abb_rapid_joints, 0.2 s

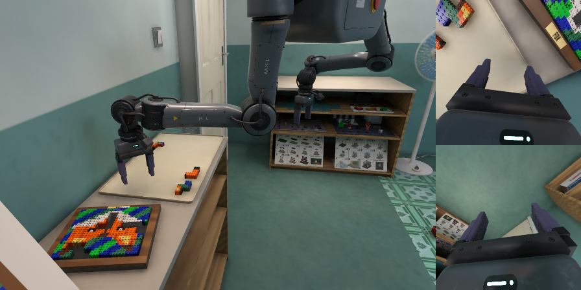R joints -18 43 0 107 -82 -50 96, 266 -380 29, 0 0 -100, 0 100 0, 94. L joints -1 -2 48 101 -7 -99 -52, 302 520 62, -1 0 -100, 18 98 0, 73. Torso joints 502. Base. Camera -403 839 481, 67 -62 -40, -69 -72 -2
T_ROB_R: MoveAbsJ [-17.5,42.6,-0.4,107.0,-82.3,-49.6,95.9], vmax, fine, tool0;
T_ROB_R: g_MoveTo 94.0;
T_ROB_L: MoveAbsJ [-1.0,-1.9,47.8,101.2,-6.6,-99.2,-51.7], vmax, fine, tool0;
T_ROB_L: g_MoveTo 73.5;
Set_torso [501.9];
Set_base [0.0,0.0,0.0];

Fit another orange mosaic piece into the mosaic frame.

T_ROB_R: MoveAbsJ [-17.6,42.6,-0.3,107.0,-82.3,-49.6,95.8], vmax, fine, tool0;
T_ROB_L: MoveAbsJ [-0.3,-0.5,37.5,99.5,-1.6,-98.9,-38.7], vmax, fine, tool0;
